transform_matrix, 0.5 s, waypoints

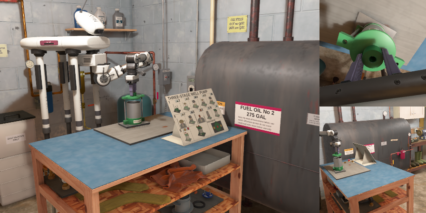R 533 -183 222, 0 0 -100, -6 -100 0, 41. Base. Camera 1122 -1962 542, -22 95 -21, 97 22 -1
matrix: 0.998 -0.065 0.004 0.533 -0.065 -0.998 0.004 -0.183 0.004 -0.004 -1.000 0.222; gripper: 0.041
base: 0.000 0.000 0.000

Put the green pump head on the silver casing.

matrix: 0.998 -0.065 0.005 0.533 -0.065 -0.998 0.004 -0.183 0.004 -0.004 -1.000 0.206; gripper: 0.032
